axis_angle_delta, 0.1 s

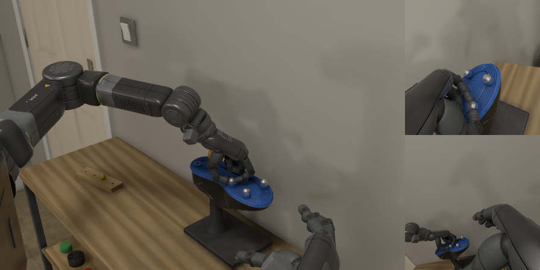R 462 -99 356, -21 95 -22, 93 27 25, 96, tips 15 -12 123, 21 106 124, 4 106 125, -13 107 122, -28 104 102. L 515 297 204, 0 1 -100, -97 23 0, 4, tips 18 -34 106, 18 -60 107, 7 -44 63, -10 -41 57, -21 -41 52. Base. Camera 246 -622 785, 20 88 -43, 97 -24 -6

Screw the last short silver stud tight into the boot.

right position: 0.0 0.0 0.0; rotation: 0.07 -0.97 0.25 0.1
left position: 0.1 -0.1 0.0; rotation: -0.01 -0.01 -1.00 20.7; gripper: 0.0; thumb: 0.0 -0.5 -0.2; index: 0.1 0.5 -0.2; middle: 0.0 0.0 0.0; ring: 0.0 0.0 0.0; little: 0.0 -0.1 -0.1
